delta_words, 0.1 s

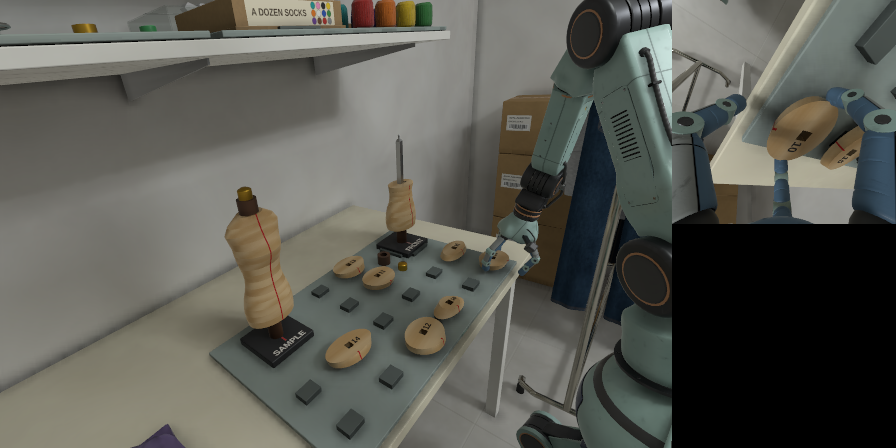R 399 535 825, -22 96 16, -77 -27 58, 97, tips 0 -53 147, 53 26 147, -52 25 146. Base. Camera 569, -4 41 91, 99 10 0

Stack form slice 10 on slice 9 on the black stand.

R up 8 close 16t500501500i486497500m514497500 B500500500
